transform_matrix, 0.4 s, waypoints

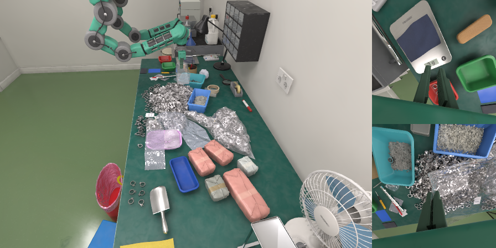R 413 -181 216, 0 0 -100, 1 -100 0, 1. L 454 383 131, 11 11 -99, -66 -73 -16, 16. Base. Camera 296 -1498 840, 9 75 -65, 99 -11 1
right matrix: 1.000 0.010 0.003 0.413 0.010 -1.000 0.002 -0.181 0.003 -0.002 -1.000 0.216; gripper: 0.001
left matrix: 0.740 -0.663 0.114 0.454 -0.673 -0.731 0.114 0.383 0.008 -0.162 -0.987 0.131; gripper: 0.016
base: 0.000 0.000 0.000

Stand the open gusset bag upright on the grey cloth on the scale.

right matrix: 1.000 0.010 0.004 0.413 0.010 -1.000 0.001 -0.181 0.004 -0.001 -1.000 0.216; gripper: 0.000
left matrix: 0.763 -0.640 0.091 0.403 -0.647 -0.756 0.103 0.434 0.003 -0.138 -0.990 0.196
